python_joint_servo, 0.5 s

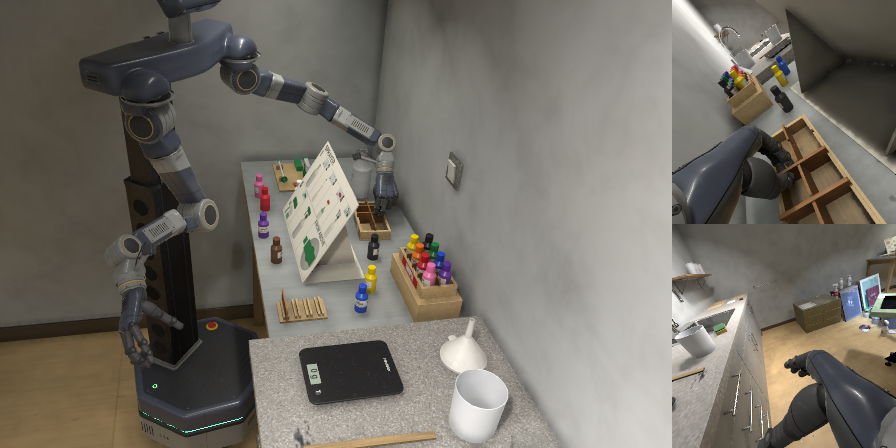R joints -14 18 98 101 29 -60 6, 358 -560 141, 76 7 -64, 9 -100 0, 96, tips 15 -12 123, 21 106 124, 4 106 125, -13 107 122, -28 104 102. L joints 56 65 -99 43 124 -61 -87, 534 345 47, -4 -10 -99, -52 85 -7, 1, tips 15 -39 125, 24 -55 126, 7 -55 125, -10 -42 57, -22 -41 52. Torso joints 725. Base. Camera 1037 -1272 1067, -32 78 -54, 91 41 6
right.servo_j([-0.242, 0.318, 1.705, 1.764, 0.504, -1.045, 0.099])
right.gripper.move(0.096)
right.move_thumb(0.015, -0.012, 0.123)
right.move_index(0.021, 0.106, 0.124)
right.move_middle(0.004, 0.106, 0.125)
right.move_ring(-0.013, 0.107, 0.122)
right.move_little(-0.028, 0.104, 0.102)
left.servo_j([0.973, 1.138, -1.725, 0.743, 2.171, -1.071, -1.517])
left.gripper.move(0.001)
left.move_thumb(0.015, -0.039, 0.125)
left.move_index(0.024, -0.055, 0.126)
left.move_middle(0.007, -0.055, 0.125)
left.move_ring(-0.010, -0.042, 0.057)
left.move_little(-0.022, -0.041, 0.052)
torso.move(0.725)
base.move(0.000, 0.000, 0.000)

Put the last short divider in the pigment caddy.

left.servo_j([0.973, 1.137, -1.726, 0.744, 2.171, -1.070, -1.517])
left.gripper.move(0.016)
left.move_thumb(0.015, -0.032, 0.125)
left.move_index(0.024, -0.063, 0.126)
left.move_middle(0.007, -0.062, 0.125)
left.move_ring(-0.009, -0.039, 0.061)
left.move_little(-0.021, -0.039, 0.055)
